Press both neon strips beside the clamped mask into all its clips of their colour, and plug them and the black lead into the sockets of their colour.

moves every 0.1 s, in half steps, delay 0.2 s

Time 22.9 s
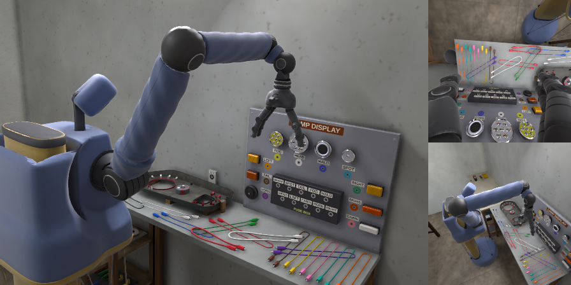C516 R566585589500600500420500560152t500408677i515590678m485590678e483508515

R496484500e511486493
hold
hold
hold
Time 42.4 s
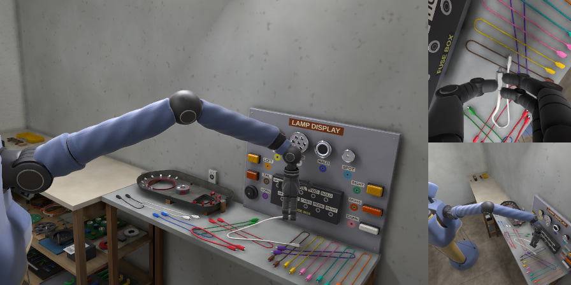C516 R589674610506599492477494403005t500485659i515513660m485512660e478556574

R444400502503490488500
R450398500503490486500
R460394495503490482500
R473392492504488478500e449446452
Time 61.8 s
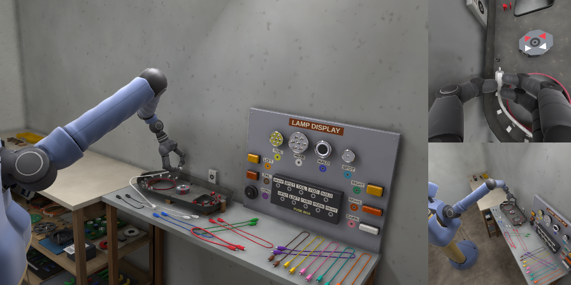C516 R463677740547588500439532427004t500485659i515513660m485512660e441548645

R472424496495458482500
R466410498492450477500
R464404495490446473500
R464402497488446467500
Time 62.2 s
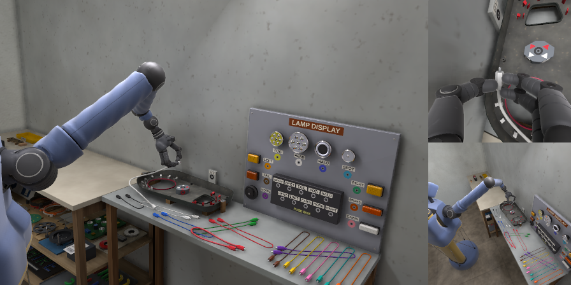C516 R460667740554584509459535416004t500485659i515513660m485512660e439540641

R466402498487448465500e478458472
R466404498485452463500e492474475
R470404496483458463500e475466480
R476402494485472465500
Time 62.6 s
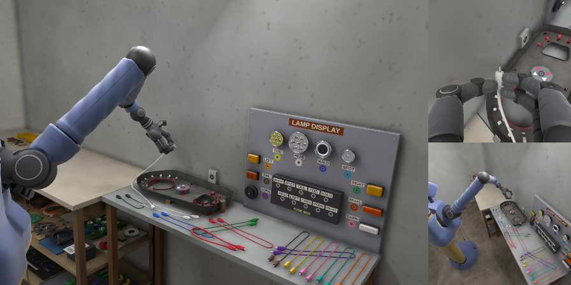C516 R452645740565572526505530405004t500485659i515513660m485512660e432526633

R486402493486486469500
R503424492489504479500
R521452489493522489500
R535488491494532498500
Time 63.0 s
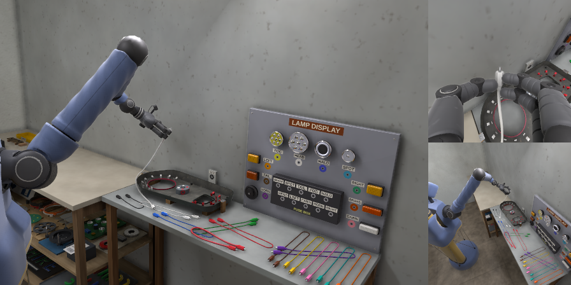C516 R448624740574558534533513406004t500485659i515513660m485512660e423516628

R537514493496534504500
R527522494500528506500
R517516493500518504500
R507506492500508500500
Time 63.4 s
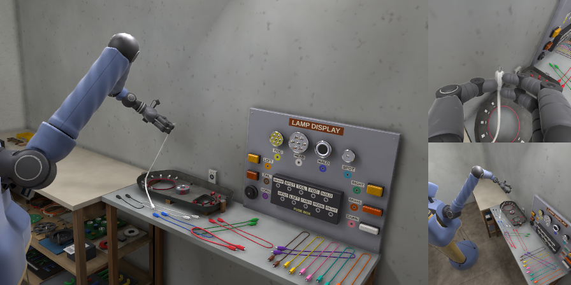C516 R455621738581557516514508401004t500485659i515513660m485512660e415516636

hold
R496496496
hold
hold
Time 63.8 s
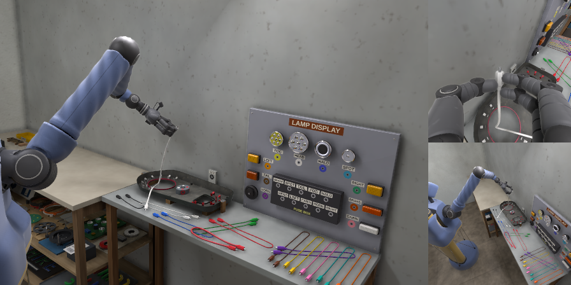C516 R457623737581558509505508400004t500485659i515513660m485512660e414518639

hold
hold
hold
hold
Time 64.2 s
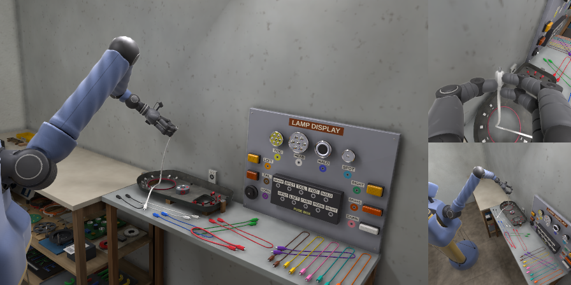C516 R457624737581558509506508400004t500485659i515513660m485512660e414518640

hold
hold
hold
hold
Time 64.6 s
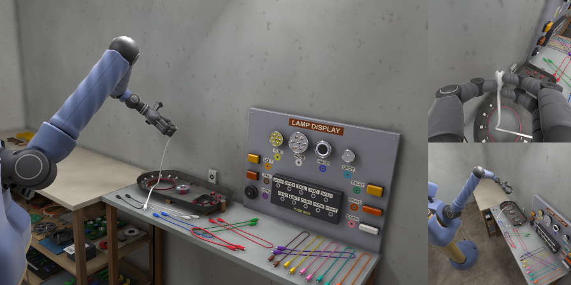C516 R457624737581558509506508400004t500485659i515513660m485512660e414518639

hold
hold
hold
R488492499500496502500
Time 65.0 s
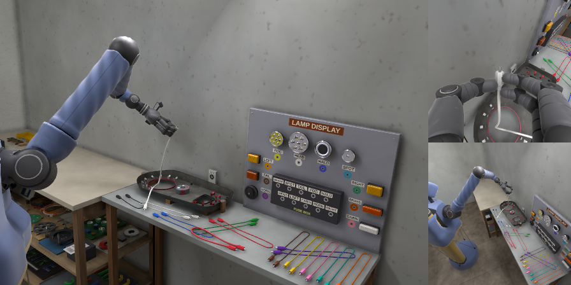C516 R457624737581558509506508400004t500485659i515513660m485512660e414518639

R476488502502490506500
R459478507503480508500
R445472514503470510500
R435470517503464512500
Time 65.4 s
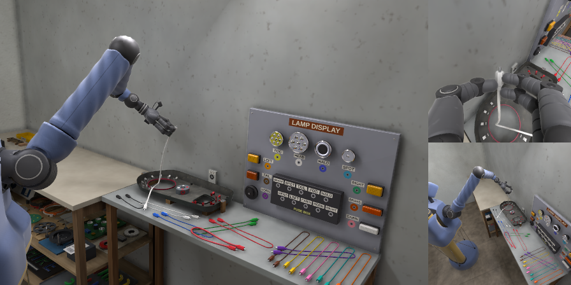C516 R455623738579560512509508401004t500485659i515513660m485512660e415517637

R433474517505464512500
R451486514507476511500
R475502510507492509500
R504522502503510508500
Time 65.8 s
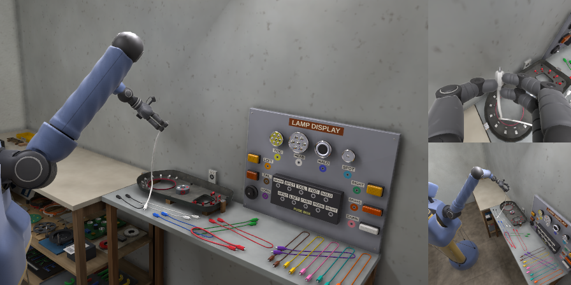C516 R442618742569565532532513406004t500485659i515513660m485512660e422514626

R524532496501522508500
R525528494502522506500
R519516491502516502500
R509504491
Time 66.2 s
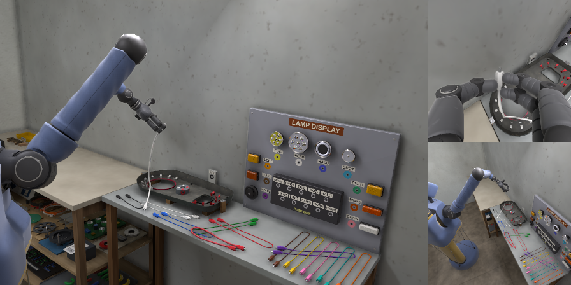C516 R441622743566568531527517405004t500485659i515513660m485512660e424516628

hold
hold
hold
hold
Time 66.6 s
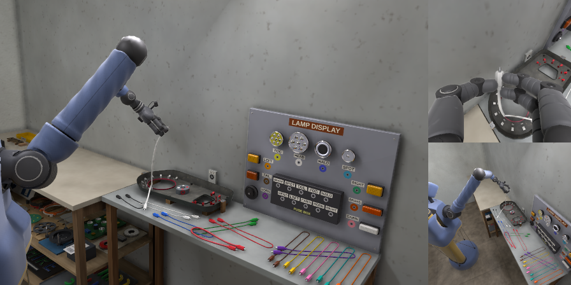C516 R444625742568568527520518404004t500485659i515513660m485512660e423517630

R488494501502498506500
R474492502503496512500
R458486501507492521500
R448486502510490529500
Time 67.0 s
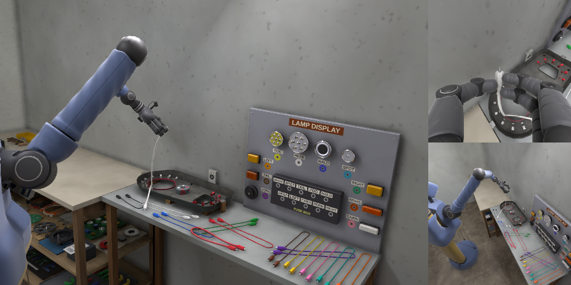C516 R443625743566570528520519404004t500485659i515513660m485512660e424518629

R462498499510496531500
R486512497508506527500
R517532491503518518500
R543544483499528510500
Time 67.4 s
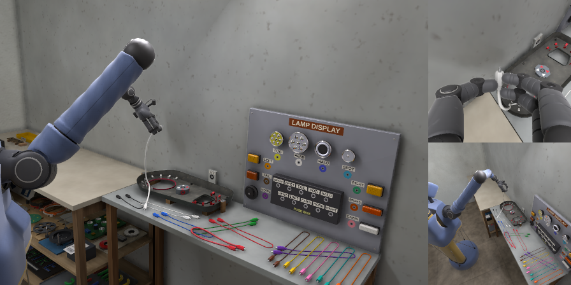C516 R434624744551578535520529406004t500485659i515513660m485512660e434520622

R556550478497536508500
R560550478495538508500
R562550476494542506500e491522543
R562550476494544506500e476514550
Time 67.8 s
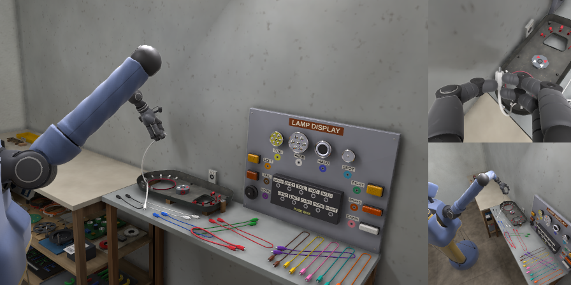C516 R442634741549583526498530405004t500485659i515513660m485512660e439526624

R560548480493544508500e482524551
R558550480495546508500e498542552
R553560484499548508500e504548548
R547566489505546508500e499538544
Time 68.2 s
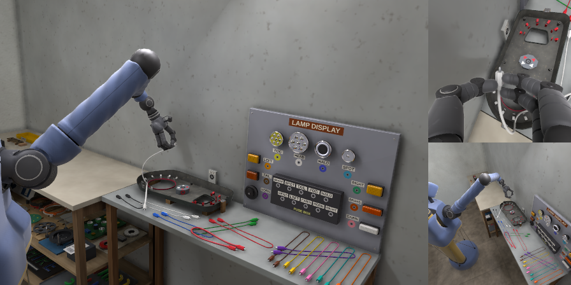C516 R456646736549587505466525409004t500485659i515513660m485512660e436530633

R539564493510544507500e507542535
R529556494512540507500e522550526
R520542497510530507500e525546518
R512526497506520504500
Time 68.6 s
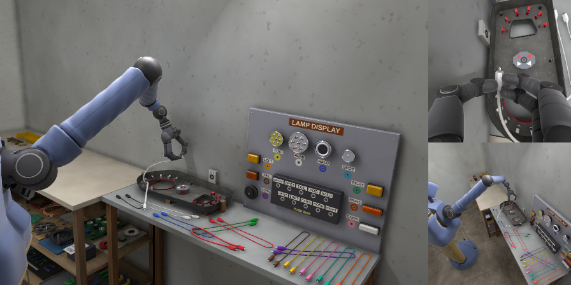C516 R467660734543590491435524428004t500485659i515513660m485512660e437538640

R504510496
hold
hold
hold
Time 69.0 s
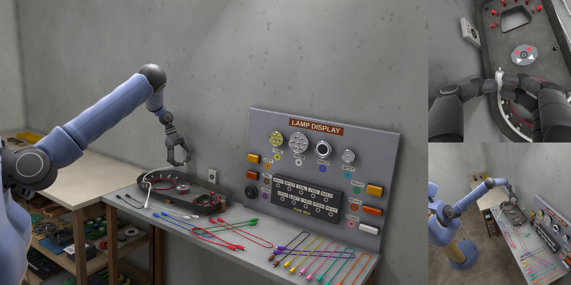C516 R470668733538592489423524441004t500485659i515513660m485512660e441544642

R498502498504504500500
R498510496506508500500
R500522496510514501500
R500530496516518501500
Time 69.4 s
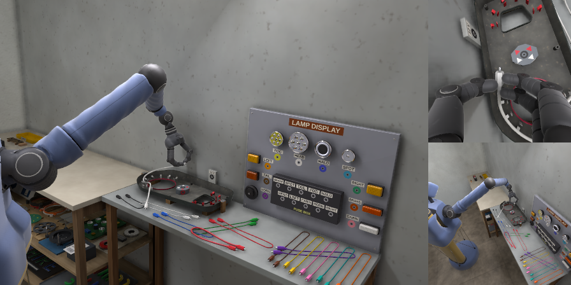C516 R470668733538592489423525441004t500485659i515513660m485512660e442544642

R498538498520518501500
R496540500520514501500
R492538501518508501500
R488534505516502499500
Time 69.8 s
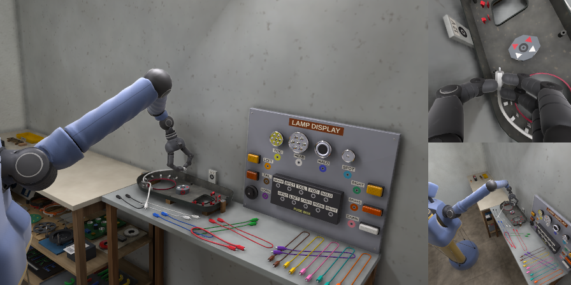C516 R470675734536593495416530455004t500485659i515513660m485512660e448549638

R488532503510498495500
R488530501507498492500
R490524499501498492500
R494520498495500492500
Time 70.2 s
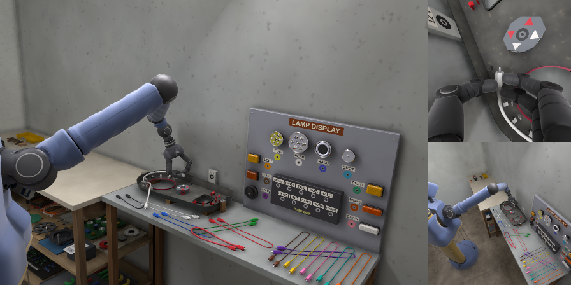C516 R468684735537593504415536461004t500485659i515513660m485512660e453554636

R496512496494500494500
R496506496494500496500
hold
hold
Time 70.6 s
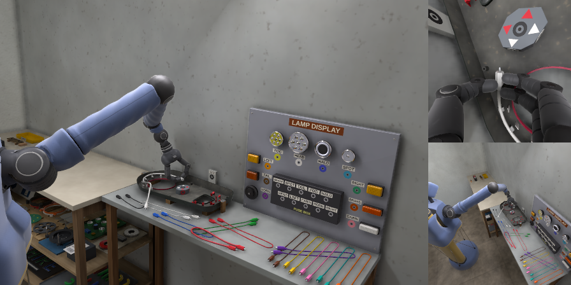C516 R467690735543590502418540460004t500485659i515513660m485512660e449554641

hold
hold
hold
hold
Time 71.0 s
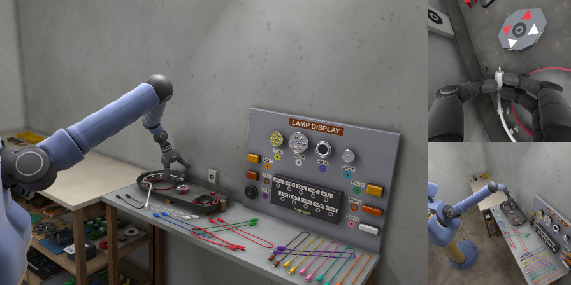C516 R467690735543590501418540459004t500485659i515513660m485512660e448554643

R498498496496502498500
R500500496492504497500
R500504494488506497500
R501506490484508497500
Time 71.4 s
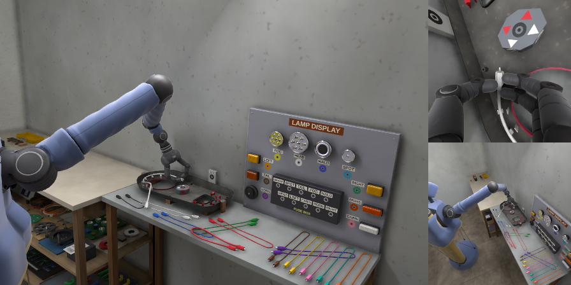C516 R467690735544590499418540459004t500485659i515513660m485512660e447554644

R501506484488510501500
R501504482494512506500
R504504476507510515500
R504502476519506519500
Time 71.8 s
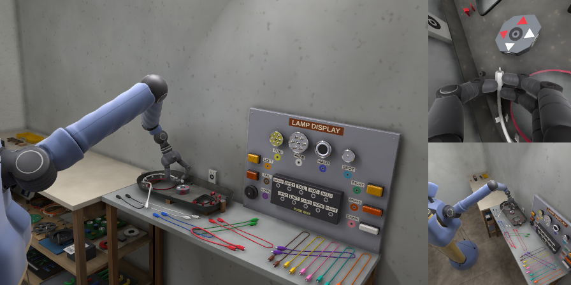C516 R468692733544589488416537460004t500485659i515513660m485512660e442556651

R504500476525502520500
R499500482527498516500
R495502490523498512500
R494500494515498509500
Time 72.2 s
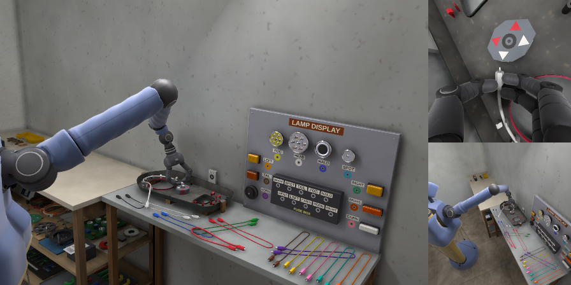C516 R469693728532595496410530468004t500485659i515513660m485512660e456559637

hold
R498496498502500500500
hold
hold
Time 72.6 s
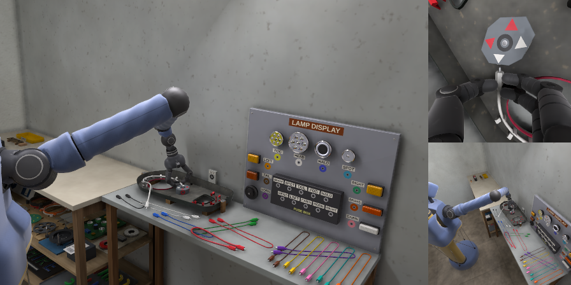C516 R468694728526596508409527470004t500485659i515513660m485512660e466564624

R498496496
hold
R498496496502500500500
R500496494502502500500
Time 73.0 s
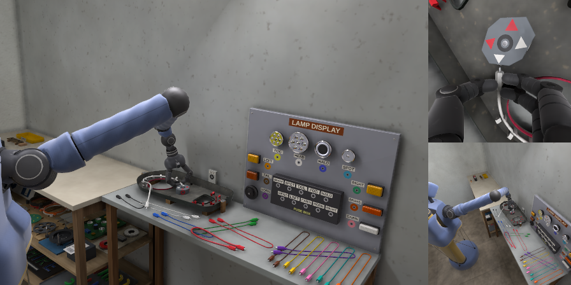C516 R468694727526596508409528470004t500485659i515513660m485512660e466564624

R501496492502502502500
R501498492
R501498492
R501496492
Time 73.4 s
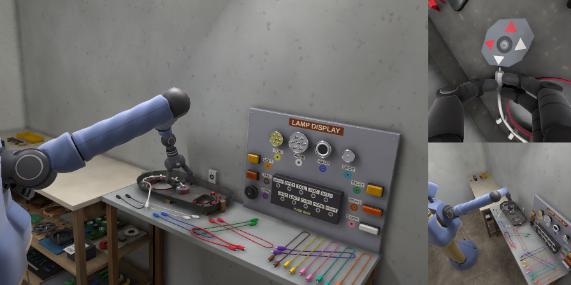C516 R468694727526596509408527471004t500485659i515513660m485512660e467565622

hold
R501496492
R501496490
R501496490
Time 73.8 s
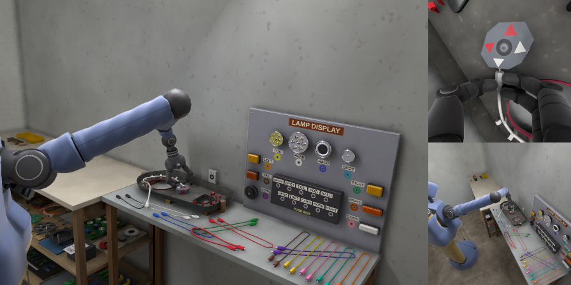C516 R468694726525596509408527471004t500485659i515513660m485512660e468565621

R501496490
hold
hold
R501498492
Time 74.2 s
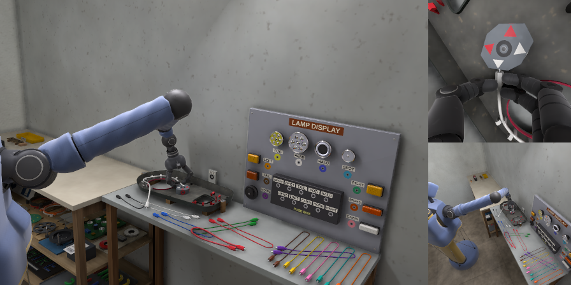C516 R468694726525596510408527471004t500485659i515513660m485512660e469565620

R500500494
hold
R501498492
hold
hold
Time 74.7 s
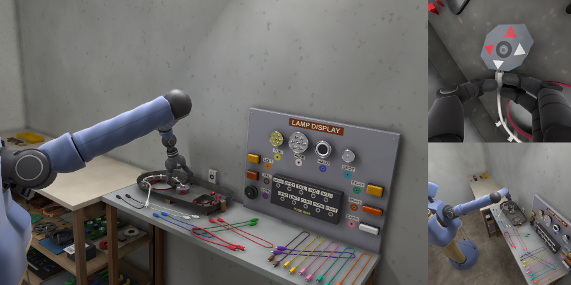C516 R469695725525596509408527471004t500485659i515513660m485512660e469565621

R503498488
R503498484
R503498482
R505498480
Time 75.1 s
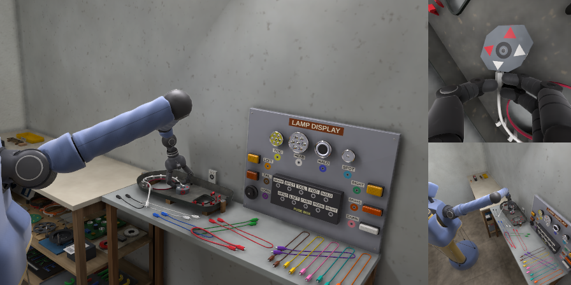C516 R469695725525596510408527471004t500485659i515513660m485511660e469566620

R505498480
R506498478
R506498474t500518487i500484491m500487492
R506498472
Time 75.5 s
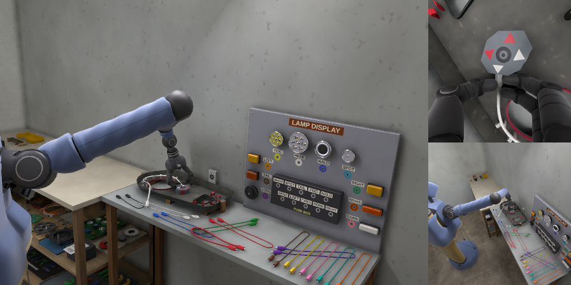C516 R469695724525596510408527471004t500485659i515513660m485511660e470566618

R506498472
R504498474
R501500482
R499500490
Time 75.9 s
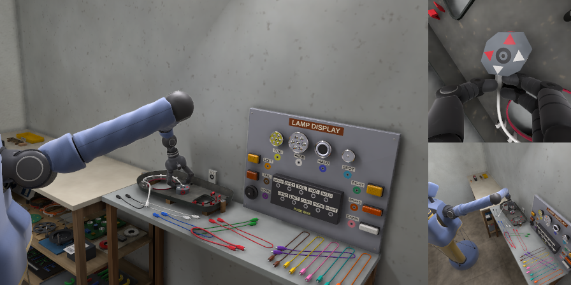C516 R469695723525596510408527471004t500485659i515513661m485512660e471566617

R498500494
R500500494
hold
hold
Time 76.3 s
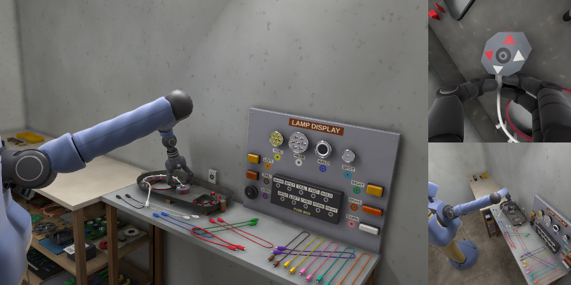C516 R469695723525596509408527472004t500485659i515513661m485512660e470566618

R500498498
R498500504
R496498506
hold
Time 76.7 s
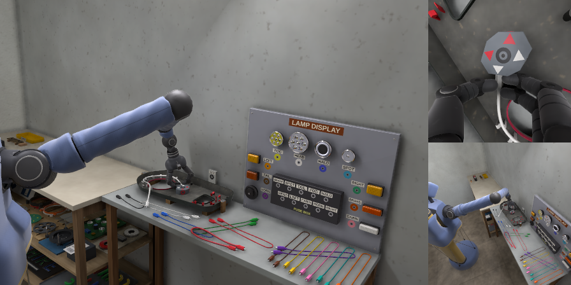C516 R469695723525596509408527472004t500485659i515513661m485512660e470566619

hold
R498498502t500509494i500492496m500493496
R498496502t500501500i500499500m500499500
R498496500t500498500i500501500m500502500
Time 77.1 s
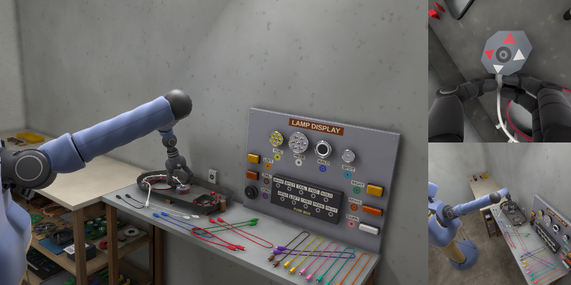C516 R469695724525596509408527472004t500486659i515513661m485512660e469566620

R498494498t500497500i500503500m500503500
R498494496t500496500i500504500m500505500
R498492494t500493500i500508500m500508500
R498488494t500486500i500515500m500515500
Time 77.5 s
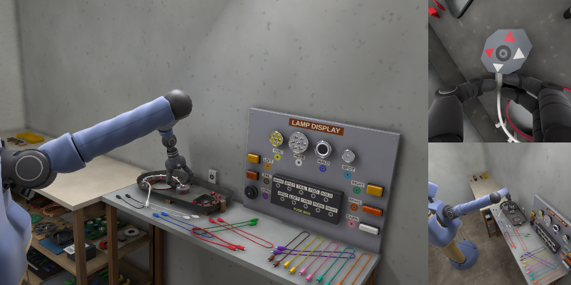C516 R469694724525596509408527471008t500483659i515515661m485513660e469566620

R496484496t500481502i500521505m500522505
R488478501500500502500t500481510i500525517m500526517
R477474508500500506500t500478517i500521516m500522516
R464472519497498512500
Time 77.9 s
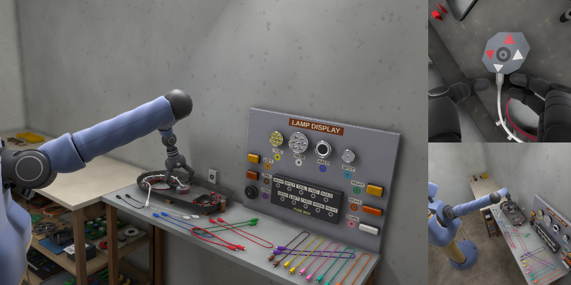C516 R468693723525596509408527471042t500467661i515532664m485531663e470565619

R454476529497494518500i500505503m500512506
R443478538496494524500t500498502m500504502
R439480540496494528500m500501501
R437480539496494530500
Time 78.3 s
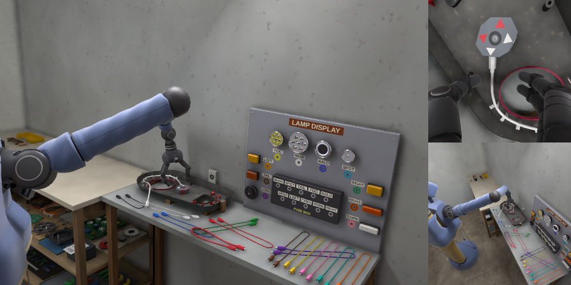C516 R460687729515599508407516468078t500449678i515549678m485550678e467563621

R437478539498492530500
R437478541498492528500
R439480540498494528500
R441482538498494528500
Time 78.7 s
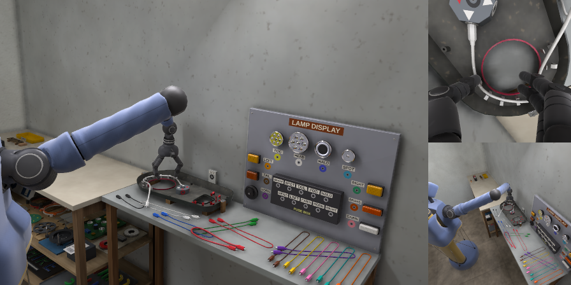C516 R446684738493600505407495463078t500449677i515549678m485550679e464563628

R449484532500494526500
R462488525501496518500
R477490512501498510500
R488492505502498506500
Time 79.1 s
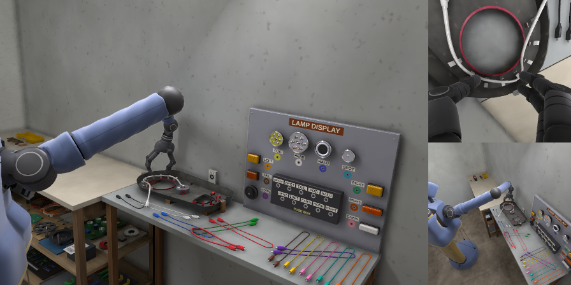C516 R434681747474597502411477460078t500449677i515549678m485550679e460565635

hold
hold
hold
R501500488496490496500
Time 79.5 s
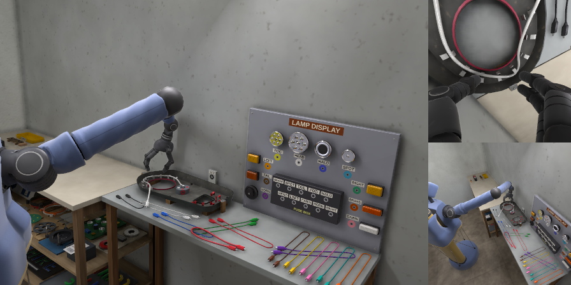C516 R432680748471596502413474459078t500449677i515549678m485550679e459566636

R501506480490478493500e463486539
R498512474487468491500
R498518472483464491500
R499518482486474493500
